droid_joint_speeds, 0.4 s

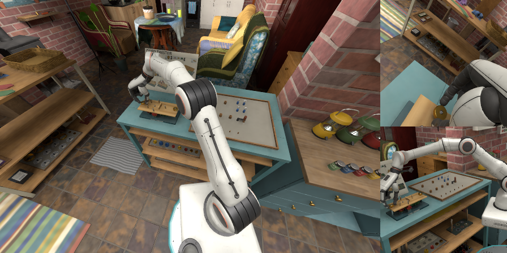R joints -23 42 62 15 65 -80, 698 396 92, -1 -1 -100, 32 95 -1, 15, tips 20 43 176, 22 95 178, 10 63 99, -14 59 88, -31 57 80. Torso joints 434. Base. Head -6 51. Camera 18 150 645, 62 -6 -78, -10 -100 0

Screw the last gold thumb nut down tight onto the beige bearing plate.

[0.00, 0.00, 0.00, 0.00, 0.00, 0.00, 0.96, -0.053, 0.026, 0.001, 0.051, -0.025, 0.000, 0.000, 0.000, 0.000, 0.000, 0.000, 0.000, 0.000, 0.000, 0.000, 0.000, 0.000, 0.000, 0.000, 0.00, 0.00]
